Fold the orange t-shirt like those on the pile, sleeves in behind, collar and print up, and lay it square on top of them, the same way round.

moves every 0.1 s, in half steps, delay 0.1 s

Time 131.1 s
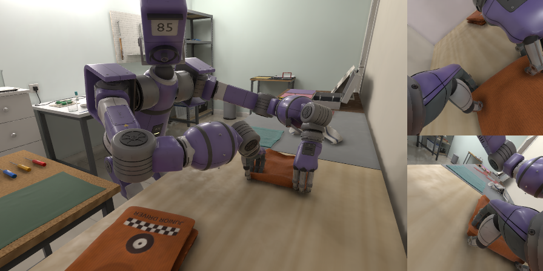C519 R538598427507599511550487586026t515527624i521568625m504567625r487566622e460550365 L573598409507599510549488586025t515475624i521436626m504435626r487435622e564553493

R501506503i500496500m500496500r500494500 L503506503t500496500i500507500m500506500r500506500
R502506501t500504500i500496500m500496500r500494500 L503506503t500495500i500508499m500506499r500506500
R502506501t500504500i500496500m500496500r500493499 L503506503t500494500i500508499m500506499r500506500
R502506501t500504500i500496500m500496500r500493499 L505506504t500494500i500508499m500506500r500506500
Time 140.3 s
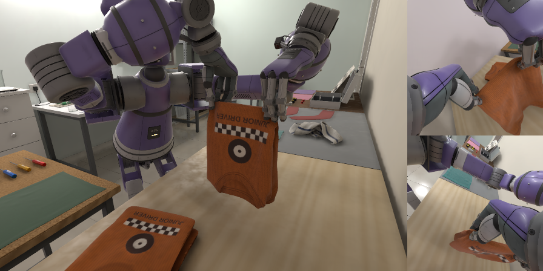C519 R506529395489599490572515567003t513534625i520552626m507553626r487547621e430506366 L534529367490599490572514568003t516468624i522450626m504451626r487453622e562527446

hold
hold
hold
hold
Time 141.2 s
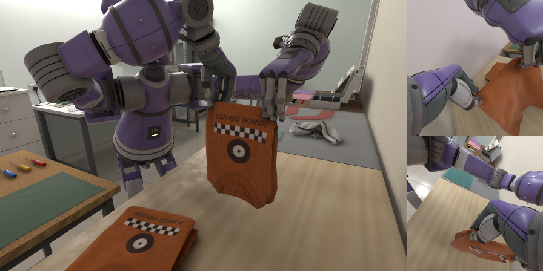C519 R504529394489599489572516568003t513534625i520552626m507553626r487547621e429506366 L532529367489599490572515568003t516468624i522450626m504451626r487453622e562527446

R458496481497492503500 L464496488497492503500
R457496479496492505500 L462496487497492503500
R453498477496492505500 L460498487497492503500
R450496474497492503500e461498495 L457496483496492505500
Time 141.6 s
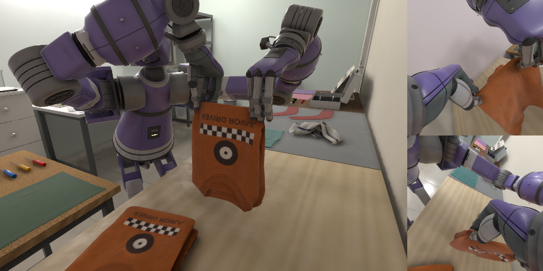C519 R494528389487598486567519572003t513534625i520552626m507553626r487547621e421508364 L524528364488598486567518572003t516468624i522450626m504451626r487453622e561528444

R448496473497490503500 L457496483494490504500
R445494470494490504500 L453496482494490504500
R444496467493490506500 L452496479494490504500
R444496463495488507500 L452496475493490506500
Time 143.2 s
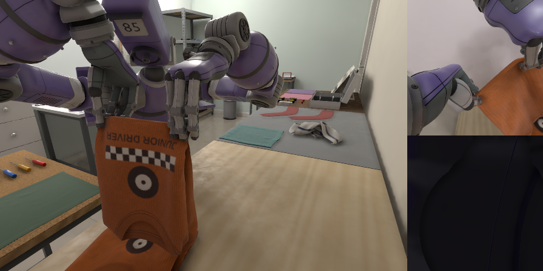C519 R452527352484593468541536584003t514534625i520552626m507553626r487547621e393506366 L488527334484593468541536584003t516468624i522450626m504450627r487453622e544526425

R459500445492494503500e488498504 L462500455492492503500
R462500449494494504500e488488508 L464502456495492502500
R463498451495494502500e487482510 L465500458495494502500
R465500452495494502500e493484508 L467500457495494502500
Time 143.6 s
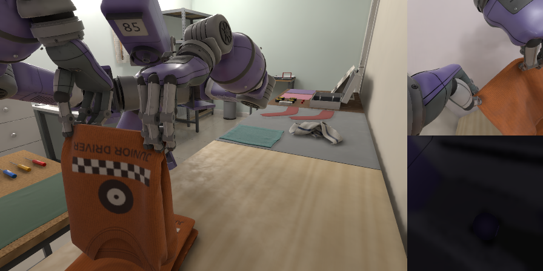C519 R444527340484592464536540584003t514534625i520552626m507553625r487547621e390505367 L480527325485592464536539585003t515468624i522450626m504450627r487453622e536525419

R469502453495496502500e495488507 L471502459495496502500
R473504455495496502500e500490504 L475504460496496500500
R476502458e503490503 L479504462496496500500e465486486
R477502459497496501500e506492502 L480504464e470478488
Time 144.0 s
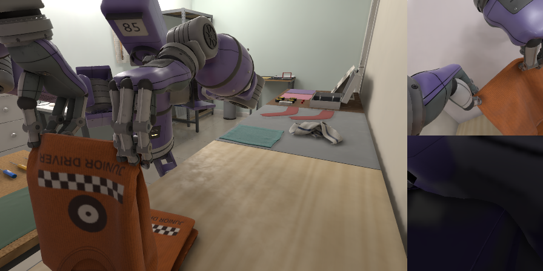C519 R437527330484591460533543584003t514534625i520552626m507553625r487547621e389502368 L474527316485591461533542584003t515468624i522450626m504450627r487453622e527524414

R480502462e509494499 L482502465497498501500e471474491
R484504464495498502500e509496499 L485504468497498501500e467478491
R485504466e509498499 L486502469497496501500e469480492
R486504471497498501500e508498501 L488502471497496501500e469486492
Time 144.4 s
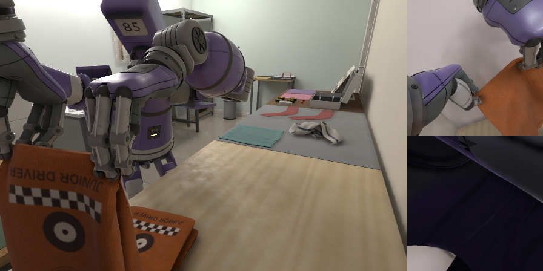C519 R433528321484590458531545584003t514534625i520552626m507553625r487547621e392501368 L470528308485590459531544584003t515467624i522450626m504450627r487453622e518518411

R488502476497498501500 L488502476497498501500e471492491
R493500484 L493502484497500501500e483498493
R498500495 Le494500498
hold
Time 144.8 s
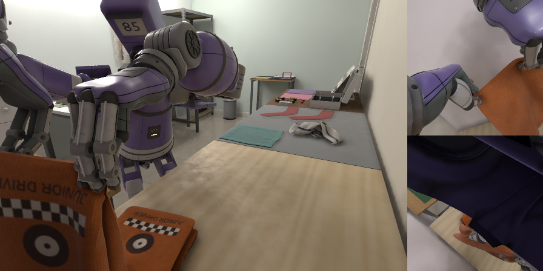C519 R432528318484589457530545584003t514534625i520552626m507553625r487547621e393500368 L469529305485589458530545584003t515467624i522450626m504450627r487453622e514517410

hold
hold
hold
hold
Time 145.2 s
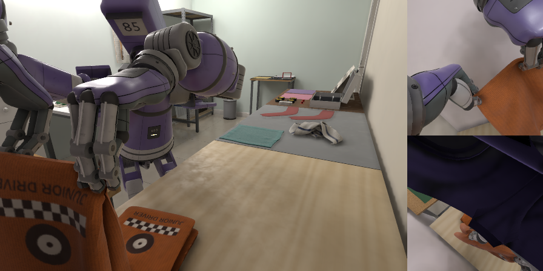C519 R432528318484589457530546584003t514534625i520552626m507553625r487547621e393500368 L469528305485589458530545584003t515467624i522450626m504450627r487453622e514517410

hold
hold
hold
hold
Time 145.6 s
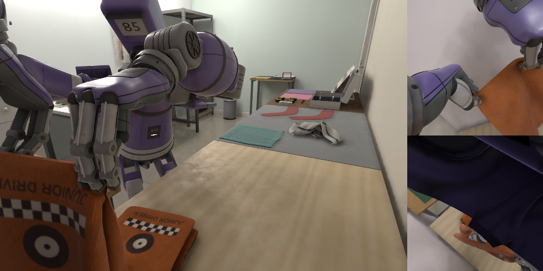C519 R432528318484589457530546584003t514534625i520552626m507553625r487547621e393500368 L469528305485589458530545584003t515467624i522450626m504450627r487453622e514517410

hold
hold
hold
hold
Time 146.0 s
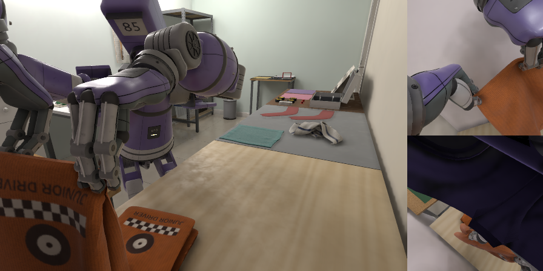C519 R432528318484589457530546584003t514534625i520552626m507553625r487547621e393500368 L469528305485589458530545584003t515467624i522450626m504450627r487453622e514517410

hold
hold
hold
hold
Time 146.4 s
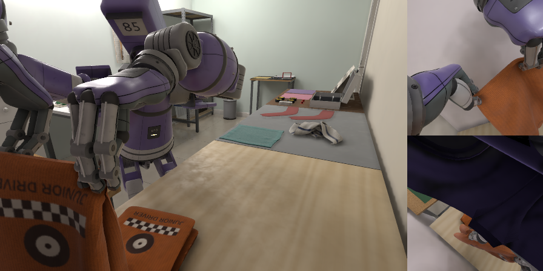C519 R432528318484589457530546584003t514534625i520552626m507553625r487547621e393500368 L469528305485589458530545584003t515467624i522450626m504450627r487453622e514517410

hold
hold
hold
hold
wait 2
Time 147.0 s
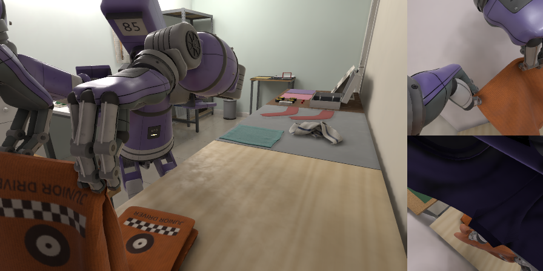C519 R432528318484589457530546584003t514534625i520552626m507553625r487547621e393500368 L469528305485589458530545584003t515467624i522450626m504450627r487453622e514517410

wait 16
R500508504 L502506505
R502514512501498498500 L502512512e526500506
R502518516 L503518514498498499500e532498511
R504518517 L504518517
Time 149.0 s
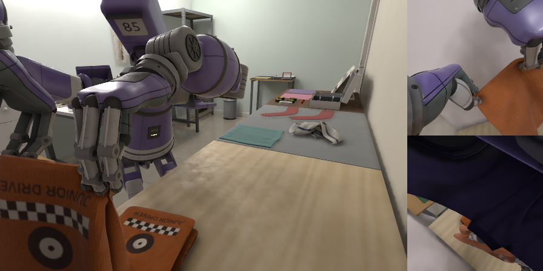C519 R432531320485589457530545584003t514534625i520552626m507553625r487546621e391502368 L469531306485589457530546584003t515467624i522450626m504450627r487453622e518517411

R504520517 L503522519
R505522519 L505524519
R505524521 L506524522
R506524524 L508522524
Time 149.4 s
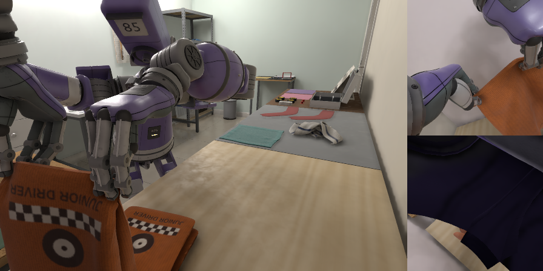C519 R433535323485589457530545584003t514534625i520552626m507553625r487546621e388504368 L470535310485589457530546584003t515467624i522450626m504450627r487453622e523518413

R507524526 L507524526
R509524527 L509526527
R510526530 L512526530
R512526530 L514526531
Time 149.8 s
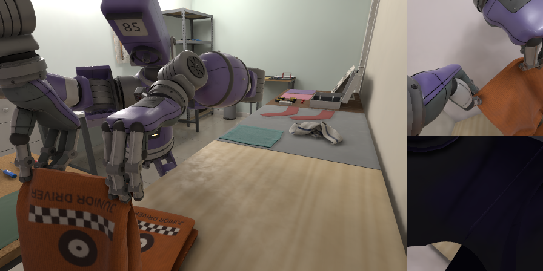C519 R434540329485589457530545584003t515534625i520552626m507553625r487546621e384506369 L471540316485589457530546584003t515467624i522450626m504450627r487453622e529521415

R513526533 L514526531
R513526533500500500500 L513526533
R513528533 L513528533
R513530533e488506504 L513530533
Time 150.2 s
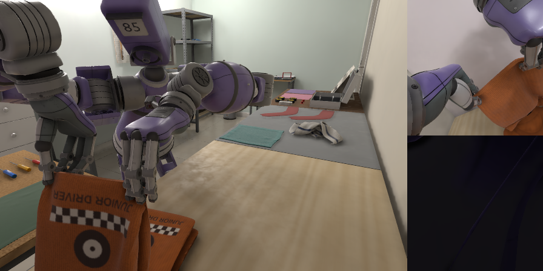C519 R437546336485589457530546584003t515534625i520552626m507553625r487546621e380509369 L474546323485589457530546584003t515467624i522450626m504450627r487453622e538526420

R512532535e488506504 L513532533
R513530533e490506503 L513532533502500501500
R511532532503500499500 L512532535
R511534532 L513534533503500499500e526512521
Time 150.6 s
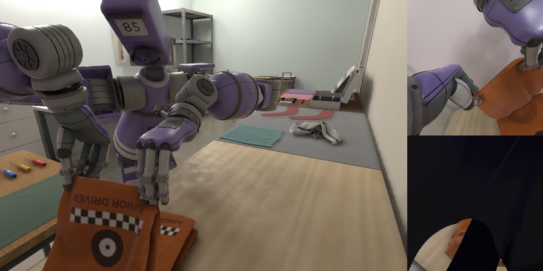C519 R440553343485589457530545584003t515534625i520552626m507553625r487546621e378511370 L477553330485589457529545584003t515467624i522450626m504450627r487453622e544530424

R510534534503500499500 L511534532
R513532533503500499500 L511534532503500499500
R513534533 L513536533
R513534533503500499500 L513534533503500499500
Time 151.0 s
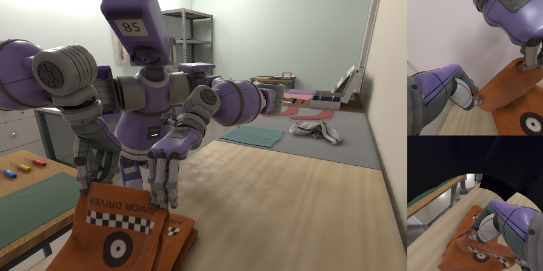C519 R442560350485590459530544585003t515534625i520552626m507553625r487546621e377513370 L479560337486590458530544585003t515467624i522450626m504450627r487453622e549534429

R511534532 L511532532
R509534532503500499500 L512532530503500499500
R510532530503500497500 L512534530504500500500
R510530530503500497500e500502500 L511534528
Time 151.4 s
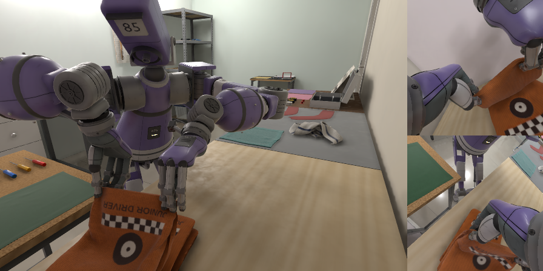C519 R445567357486591460530542585003t515534625i520552626m507553625r487546621e377516369 L482567344487591460530542586003t515467624i522450626m504450627r487453622e553538433

R511532528503500499500 L511532528504500500500
R511530528504500500500 L511530528
R509530527505500498500 L511528526504500500500
R509528525 L509528525
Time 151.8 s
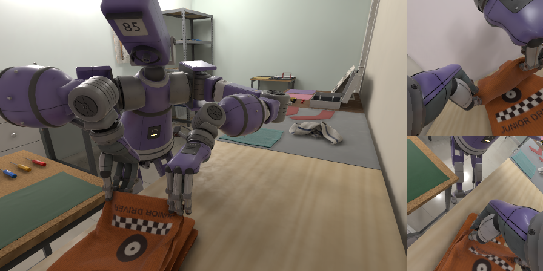C519 R447573363487592463531540587003t515534625i520552626m507553626r487546621e377517369 L484573350487592462530540587003t515467624i522450626m504450627r487453622e556542437

R508526523503500499500 L508526523503500499500
R508526523503500499500 L508526523503502499500e511504515
R506524522503498499500 L507524520503502497500
R507522520505500498500 L507522520503500497500
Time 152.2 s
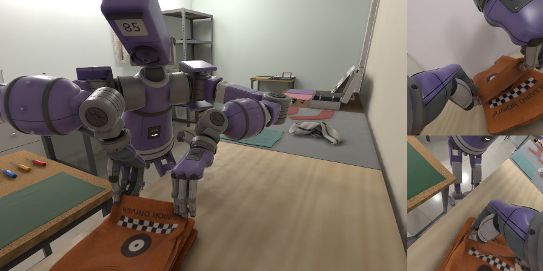C519 R448579368488593464531538587003t515534625i520552626m507553626r487546621e378519368 L485579354488593464531538587003t515468624i522450626m504450627r487453622e558543441

R506520517 L506520517504500500500
R507520516503500499500 L506520517504500500500
R505518515503500499500 L507518516
R504514512503500499500 L506516513503500499500
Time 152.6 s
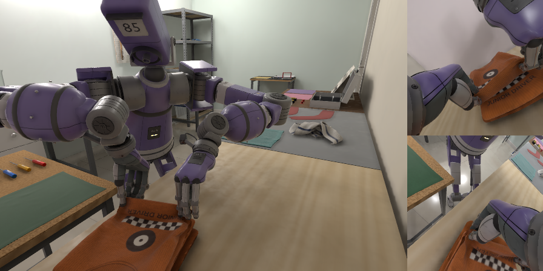C519 R450583371489594466531535588003t515534625i520552626m507553626r487546621e379521367 L487583358489594466531535588003t515468624i522450626m504450627r487453622e559545443

R502508507503500499500 L502510507
hold
hold
hold
hold
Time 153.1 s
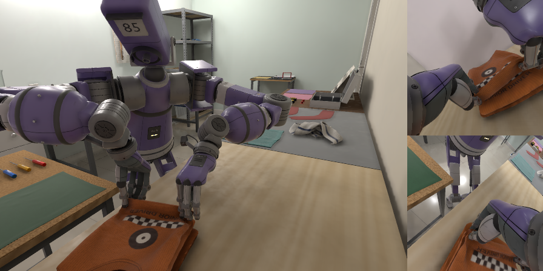C519 R450584372489594467531534589003t515534625i520552626m507553626r487546621e379522367 L487584359489594467531535588003t515468624i522450626m504450627r487453622e559546444

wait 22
R501502503 L501500503
L503502503
R502504505 L502504505
R503506508 L503504508502500501500
R503506510 L503506508
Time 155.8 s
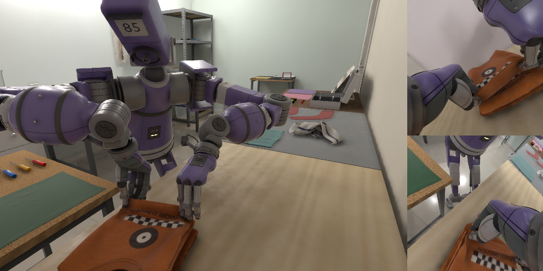C519 R450585373489594467531534589003t515534625i520552626m507553626r487546621e379522367 L487585360489594467531535588003t515468624i522450626m504450627r487453622e560546444

R502506507 L503506508
R502504505
R501502503502500501500 L501502503
L501502503
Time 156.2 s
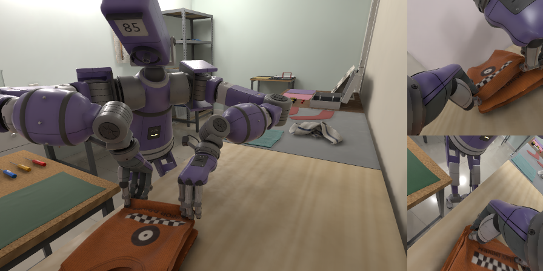C519 R451586374489594467531534589003t515534625i520552626m507553626r487546621e380522367 L488585361488594468531534589003t515468624i522450626m504450627r487453622e560547445

R500502500
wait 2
Ri499477489
Rt504531486i499485493m498494496r500502500 Lt503470487i498516492m501507494r500495501
Rt501509496i501505500m498507499r500515502 Lt501491496i500495500m500490500r499483502
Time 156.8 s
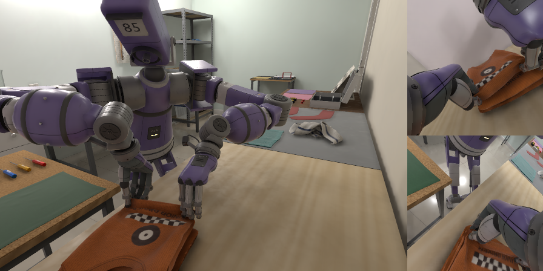C519 R451586374489594468531534589003t515534625i520552626m507553626r487546621e380522367 L488585361488594468531534589003t515468624i521450626m504450627r487453622e560547446

Rt501490499i502516500m498516500r499522501 Lt500508500i500483501m500477501r499481500
Rt501485500i503517500m499514500r500521500 Lt500513500i500482500m500483499r500482499
Rt501483501i502516499m499513500r501512499 Lt500515501i500482498m500487498r501490498
Rt500492500i501507499m500506500r501506500 Lt500507501i500492499m500496499r501494499
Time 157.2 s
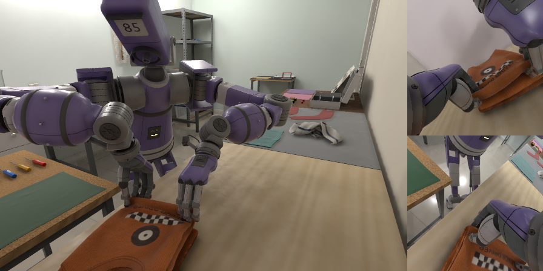C519 R451586374489594468531534589023t515528624i520566626m504567625r487567622e380523367 L488586361488594468531534589024t515473624i521435626m504432627r486433622e560547446

Rt500499500i500501500 Lt500501501i500498500
Rr500501500 Lt500499500
R501500503501500498500 L501500503503500499500
R502498507503500497500 L502500505505500498500
